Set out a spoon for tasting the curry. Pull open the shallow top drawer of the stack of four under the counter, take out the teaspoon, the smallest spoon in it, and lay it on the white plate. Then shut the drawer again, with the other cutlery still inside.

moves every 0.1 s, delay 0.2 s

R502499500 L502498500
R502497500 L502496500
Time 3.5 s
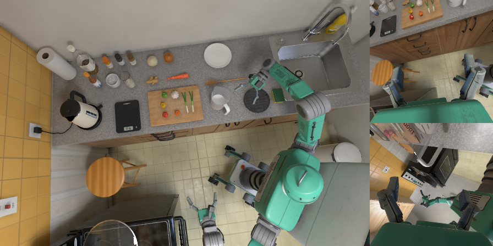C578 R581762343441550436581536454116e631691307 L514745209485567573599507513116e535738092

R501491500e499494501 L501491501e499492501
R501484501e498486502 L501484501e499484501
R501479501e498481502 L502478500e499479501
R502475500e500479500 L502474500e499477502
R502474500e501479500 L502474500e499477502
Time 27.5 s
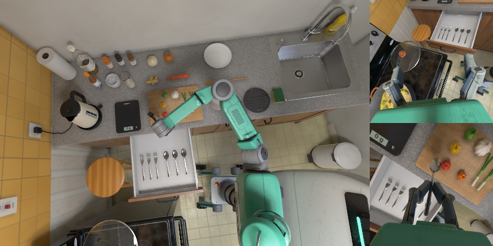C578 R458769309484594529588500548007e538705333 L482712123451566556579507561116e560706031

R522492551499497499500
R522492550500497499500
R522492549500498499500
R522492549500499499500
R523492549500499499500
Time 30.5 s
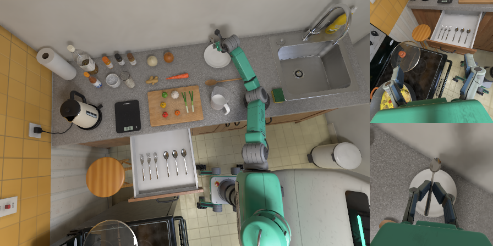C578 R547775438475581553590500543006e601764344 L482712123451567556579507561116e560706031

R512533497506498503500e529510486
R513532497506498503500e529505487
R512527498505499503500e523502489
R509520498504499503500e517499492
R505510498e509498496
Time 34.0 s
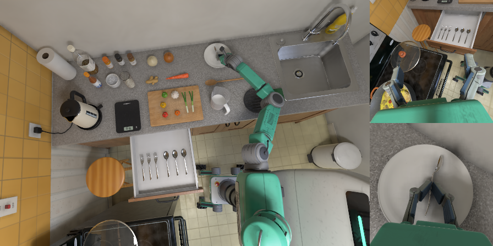C578 R555804437467571563589500546003e624766335 L482712123451567556579507561116e559706032

hold
hold
hold
hold
hold
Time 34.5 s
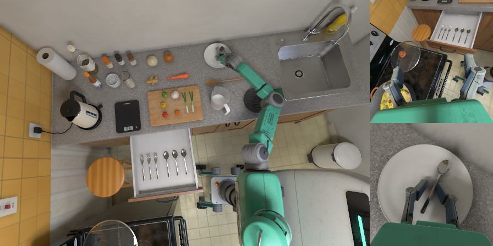C578 R555804437467571563589500546022e624766335 L482712123451567556579507561116e559706032

hold
R501485497
R501471495
R496462490498500499500
R490459486495500497504
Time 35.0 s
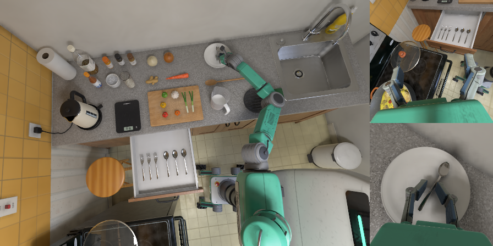C578 R555800436467571563589500547022e624765335 L482712123451567556579507561116e559706032

R479460481492499495500e486481513
R471463476489498494506e478481516
R466467471489498494500
R466471467490497493500
R466478463492496494500
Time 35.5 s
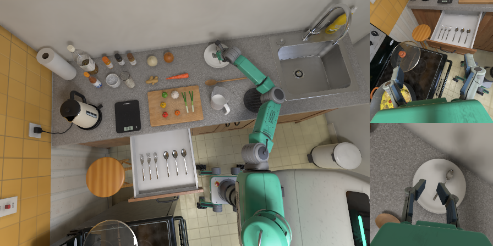C578 R545780427472581552588500548028e621756339 L482712123451567556579507561116e560706031

R467484459494496496500
R469490456497495497500
R471494454499494497500
R471497453500494498500
R471497453500494498500
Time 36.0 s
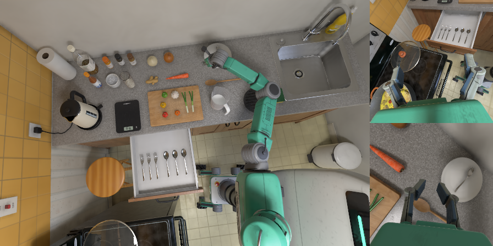C578 R527772405476588541584497555028e612749344 L482712123451567556579507561116e560706031

R471498453499494498500
R471498453499494498500
R471497453500494498500
R471497453500494498500
R472497453500494498500
